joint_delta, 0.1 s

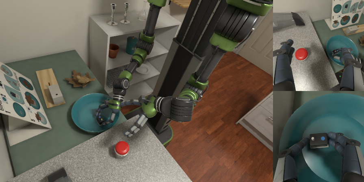R joints -30 -7 87 33 -30 82, 523 8 817, 70 -2 -71, -2 -100 1, 50, tips 0 -34 145, 12 34 147, -12 34 147. L joints 20 -2 125 66 -107 56, 521 198 1079, 69 -33 -64, -43 -90 0, 126, tips 0 75 145, 12 -74 147, -12 -74 147. Torso joints 704. Base. Camera 802 470 1650, -52 -47 -72, -79 58 19

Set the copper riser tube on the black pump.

R500500500500500500508t500496501i500503500m500503500 B500500500
